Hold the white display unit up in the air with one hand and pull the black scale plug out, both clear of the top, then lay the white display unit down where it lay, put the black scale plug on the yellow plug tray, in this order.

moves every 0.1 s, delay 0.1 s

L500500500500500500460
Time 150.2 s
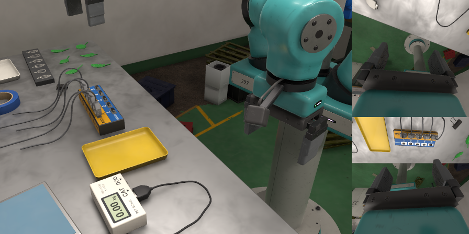C533 R445566457500600500435500576094 L541589363500600500434500575094

R501502496500498500500 L499500501500500500460
R503506490499494500500 L497501501500501501460
R505510482499490500500 L494501502499502502468
R506513475498486500500 L491502504498502502500
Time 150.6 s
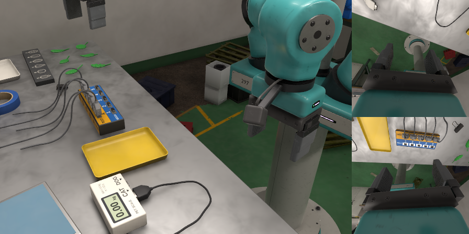C533 R446568453500600499428501570094 L540589364498600499435499576064

R506516470497484500500 L489502505498503503500
R507517469497483501500 L486503506498504504500
R508517469498482501500 L485504506498505504500
R508517468498482500500 L483504507498505504500
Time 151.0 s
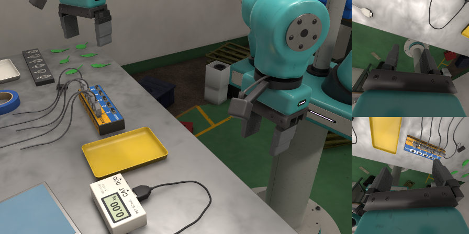C533 R449575439500600495413502549094 L534591366493600496440499580050

R508516468497483500500 L482504508498505505500
R508517469497483501500 L482504508498505505500
R507517469497482501500 L482504508498505505500
R507516469497483500500 L482503507497505505500
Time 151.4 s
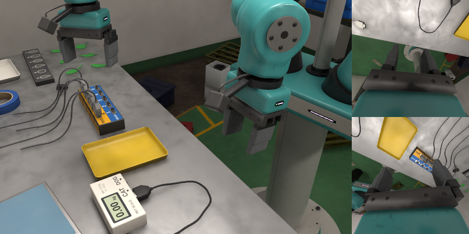C533 R452583425501600492403503523094 L526592370486599494446497584050

R508517469498483500500 L482503508497505505500
R508518468498482500500 L482504508498506505500
R508517468497482501500 L482504508498506505500
R508516469497483501500 L482504508497505505500
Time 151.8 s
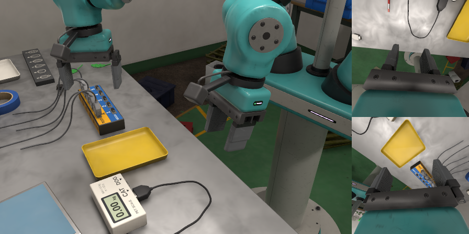C533 R456590411503599489400503496094 L518594373478597492454497589050

R508516469497483500500 L482504508497505505500
R507517469498483500500 L482504508498505505500
R507517470498483501500 L483503507498505505500
R508519469497483501500 L484503506498504505500
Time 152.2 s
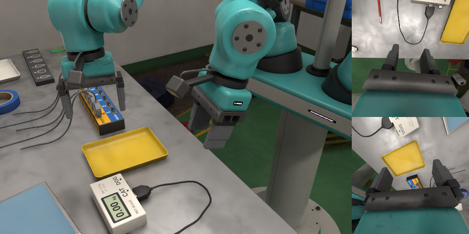C533 R459597397506599487405502470094 L510595377470595490461497592050

R508524471497484500500 L487503506498504504500
R507532474498486500500 L489502505498504503500
R505533482498491500500 L491502504499503502500
R502528491499496500500 L493501503
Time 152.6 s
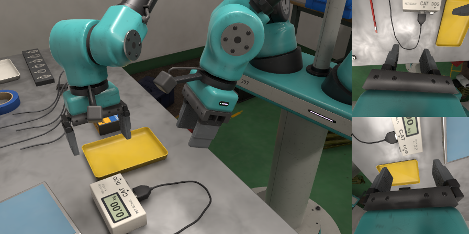C533 R462610386509599485412500452094 L505597379465593489466498594050

R500518497 L496500502500501501500
hold
hold
R500501500
R501507499
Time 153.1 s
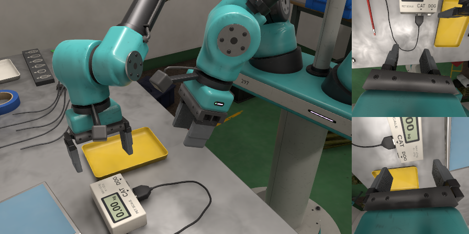C533 R462614386509598485413500451094 L504597379464593490467498594050

R501515497
R501521495500499500500
R502524494
R502523495
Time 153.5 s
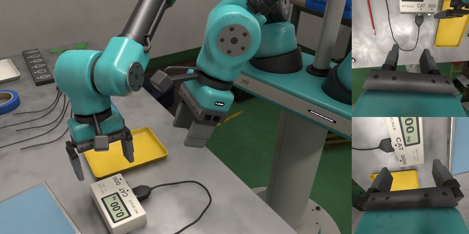C533 R462622384509598485413500450094 L504597379464593490467498594050

R502521497500500500492
R502518497
R502515498
R500509499
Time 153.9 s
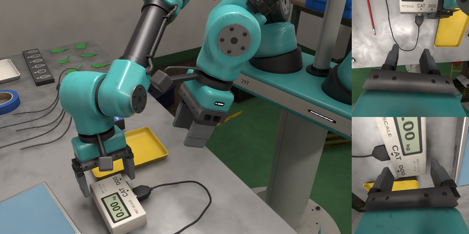C533 R463630382509599485413500450086 L504597379464593490467498594050

hold
hold
R501500500500500500460
R501500500500500500460
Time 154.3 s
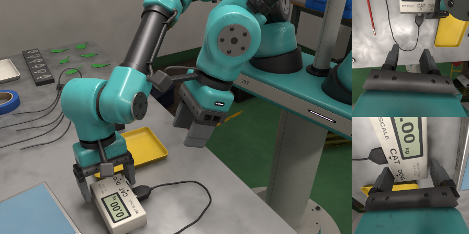C533 R463632382509598485413500450086 L504597379464593490467498594050

R500500500500500500460
R500501500500500500460
R500501500500500500460
R500501500500500500490
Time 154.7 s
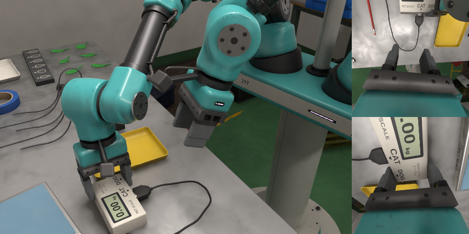C533 R463632382509598485413500450070 L504597379464593490467498594050

R500501500500500500490
R500501500500500500490
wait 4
R500491500 L496503501
R500480500500501500500 L491506503
R501469501501503499500 L485508505
R503465503502505496500 L481511506
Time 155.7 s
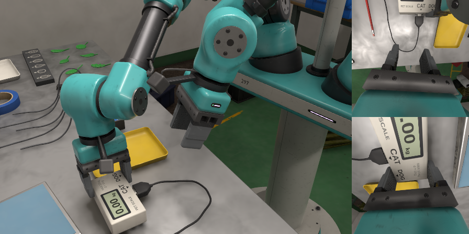C533 R464627382509599486413501451070 L502598380464593490467498594050

R505467506503508494500 L480512506
R506472507503509494500 L481511506
R506477506503509494500 L484509505
R504483504503507495500 L489506503
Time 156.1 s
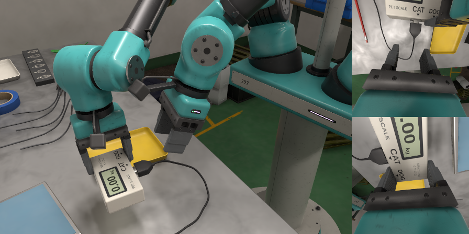C533 R466614385514598488409508461070 L494603382465593490467498594050

R502491502502504497500 L495502501
L498501501
hold
hold
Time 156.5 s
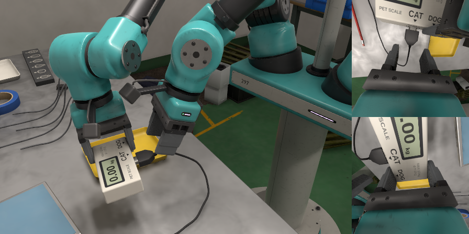C533 R467610386518598491407514467070 L491604383464593490467498594050

hold
R500499500 L496505498
L492510496
L490512496
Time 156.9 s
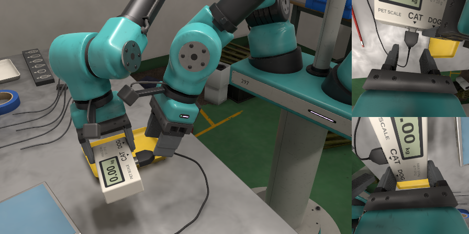C533 R467610386518598491407514467070 L489607383464593490467498594050

L490512497499500501494
L491512498
L494510498500500500500
hold
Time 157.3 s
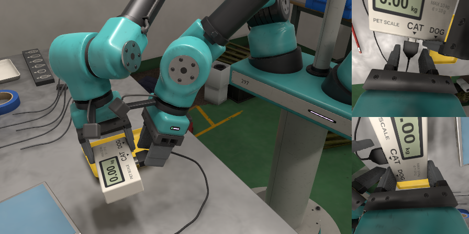C533 R467610386518598491407514467070 L486612381464593489467498594044

L499501499
L499500500500499500460
L500500500500500500460
L500500500500500500464
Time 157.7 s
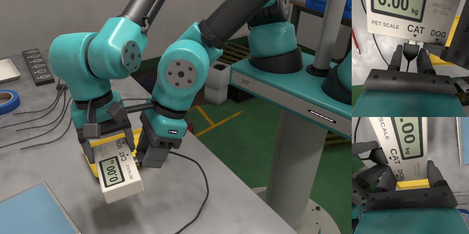C533 R467610386518598491407514467070 L485612381464593489467498594030

R500499500
hold
R500499500499500499500
hold
hold
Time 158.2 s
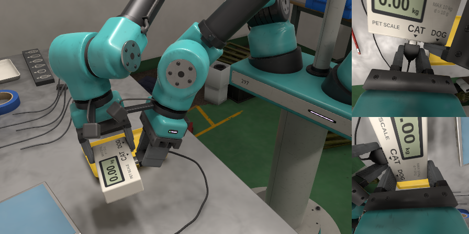C533 R467610386518598490407514467070 L485612381464593489466498594030

L503500501
L506499502
L508499503
L510499504
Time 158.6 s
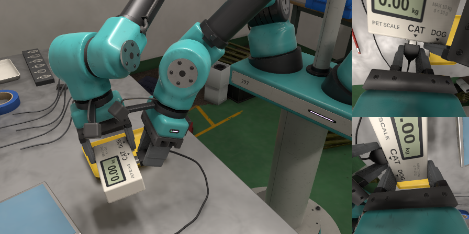C533 R468610386520598491407516466070 L486612382464593489466498594030

L515498505
L519498506
L518497506
L516498506
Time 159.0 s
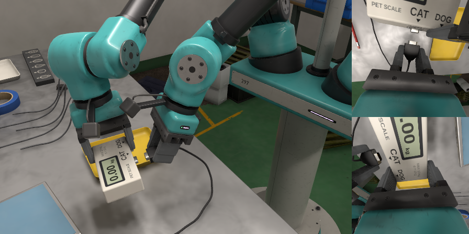C533 R467610386519598490407514467070 L492611384464593489466498594030

L509499503
L503500501
hold
hold
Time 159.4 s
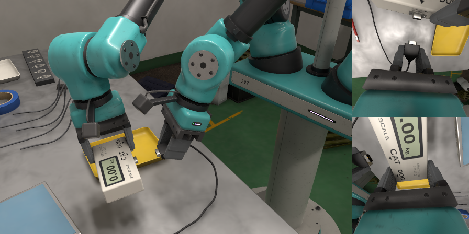C533 R467610386519598490407514467070 L496610385464593489466498594030

R499505498499497502500
R497511496497495504500
R495517495496493505500
R493521494496491506500
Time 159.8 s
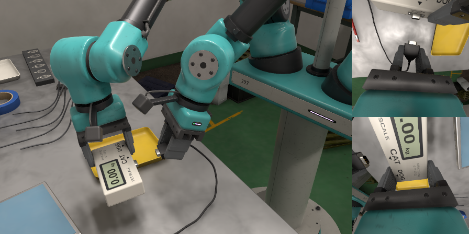C533 R466613385515598489408510462070 L496610385464593489466498594030

R494526494496491506500
R496528495496493505500
R498526497498496503500
R499523499
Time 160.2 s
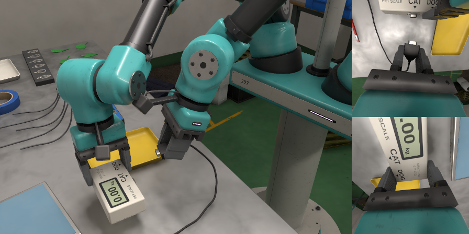C533 R463625382509598485413500451070 L496610385464593489466498594030

R500517500
R500511500
hold
R500501500
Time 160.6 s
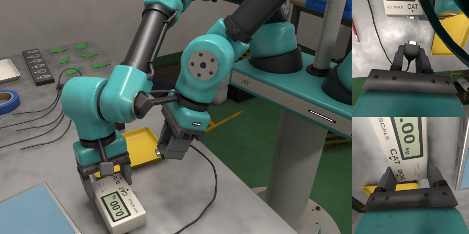C533 R463632382508599485413500451070 L496610385464593489466498594030

R501500500499500500500
hold
hold
R500501500500500500514
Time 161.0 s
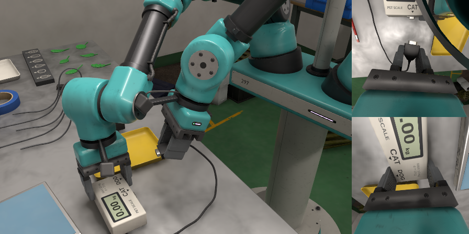C533 R463632382508598485413500451070 L496610385464593489466498594030

hold
hold
hold
R500498500500500500510
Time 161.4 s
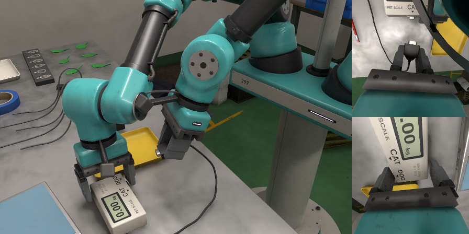C533 R463632382508599485413500451084 L496610385464593489466498594030

R499490501
R499479502
R497468505
R493462509
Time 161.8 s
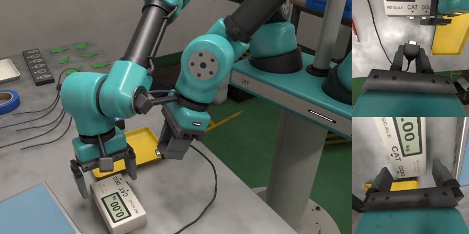C533 R463626383508598485413500451094 L496610385464593489466498594030

R485465520
R479472530
R474478536
R472481539
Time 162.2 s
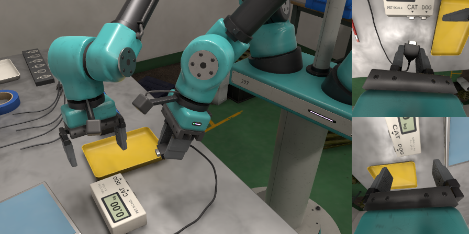C533 R456612393508598485413499451094 L496610385464593489466498594030

R471482540
R472482540
R472482540
R474483537
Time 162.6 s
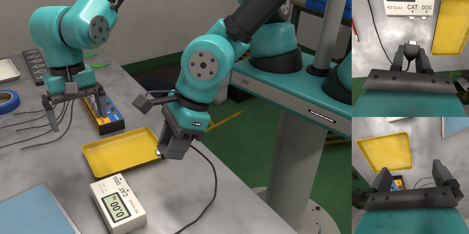C533 R444604411508598485413500451094 L496610385464593489466498594030

R479487530
R486491520
R492495510
hold
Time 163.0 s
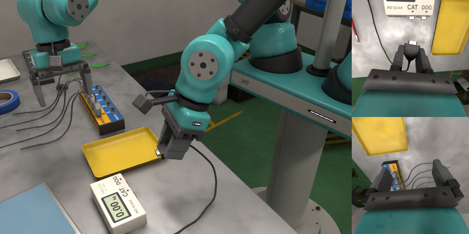C533 R436598422508598485413500450094 L496610385464593489466498594030

hold
hold
L494500507500501499500
L486501515500503498500
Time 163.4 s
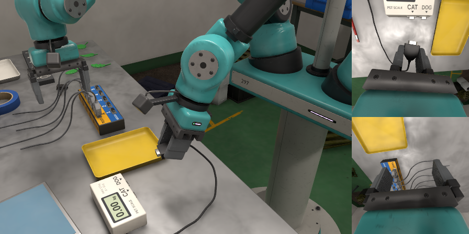C533 R435598422508599485413500450094 L495610386465593489467498594030

L478501524500504497500
L473501531500505496500
L469501535500506496500
L469502535501506496500
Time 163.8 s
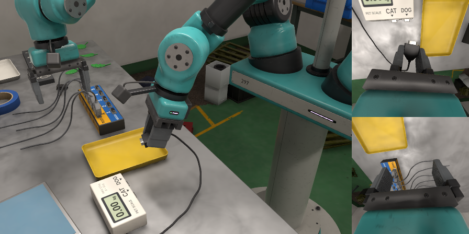C533 R435598423508599485413500451094 L484611399469595492474500597030

L470505533501506496500
L472509531501505496500
L477517526500504497500
L483525520500504498500
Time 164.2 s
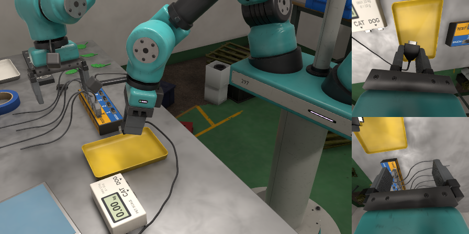C533 R435598423508599485413500451094 L472615412474597495482500598030

L490531511
L496532504
L499530500
L500526500
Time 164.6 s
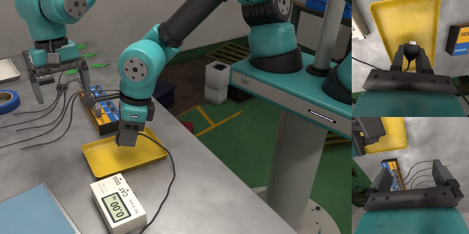C533 R435598423508599485413500451094 L469629415475597496484500599030

L501519500
L500511500
L500506500
hold
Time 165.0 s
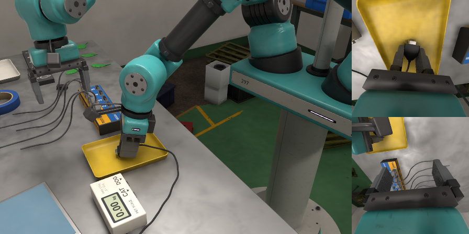C533 R435598423508599485413500451094 L469635415475597496484500599030

hold
hold
L500500500500500500516
hold
hold
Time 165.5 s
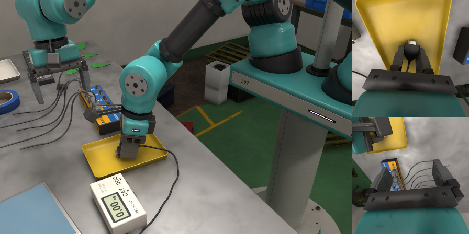C533 R435598423508599485413500451094 L469635415475597496484500599039

hold
L500495500500500499512
L501485500
L503475500500500500500
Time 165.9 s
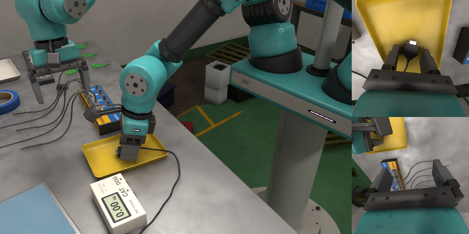C533 R435598423508599485413500451094 L469633415476597496484500599058

L505468500
L508462500
L513459500
L515462499
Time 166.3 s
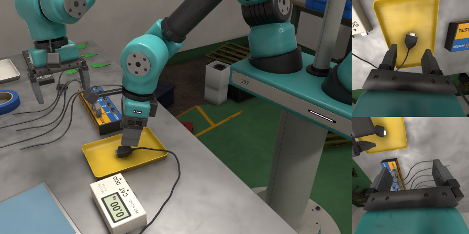C533 R435598423508599485413500451094 L472618415475597496483500599058

L513471499
L508482499
hold
hold
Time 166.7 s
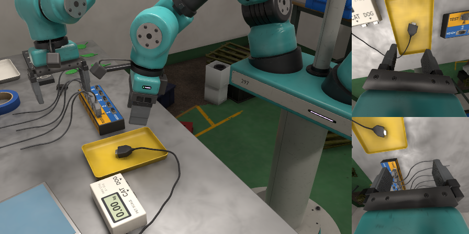C533 R435598423508599485413500451094 L477607415475597496484500599058

hold
L500500500
hold
hold
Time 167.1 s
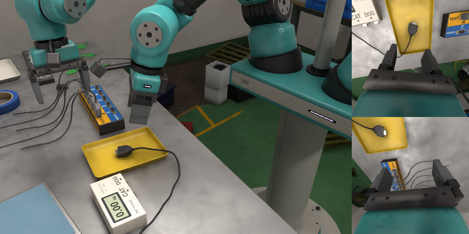C533 R435598423508599485413500451094 L477607415475597496483500599058

hold
hold
hold
hold
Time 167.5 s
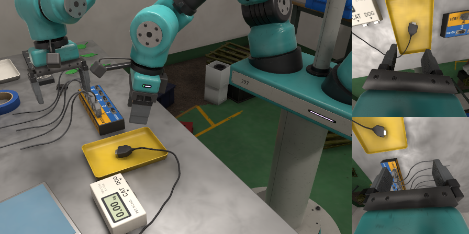C533 R435598423508599485413500451094 L477607415475597496483500599058

done
